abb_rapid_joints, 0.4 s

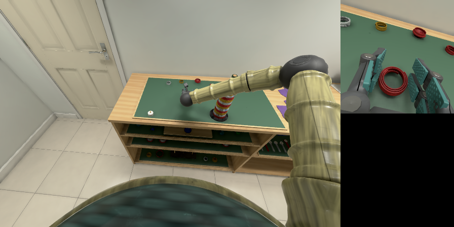R joints 100 23 50 99 21 63 120, 922 -64 58, 88 -8 -47, -10 -100 0, 51. Torso joints 661. Base. Camera 129 6 687, 67 6 -74, 8 -100 0
MoveAbsJ [100.1,22.8,50.0,98.6,21.3,63.4,119.5], vmax, fine, tool0;
g_MoveTo 51.0;
Set_torso [660.6];
Set_base [0.0,0.0,0.0];

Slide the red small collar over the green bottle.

MoveAbsJ [103.6,23.8,51.0,100.6,24.7,63.4,117.0], vmax, fine, tool0;
g_MoveTo 48.8;
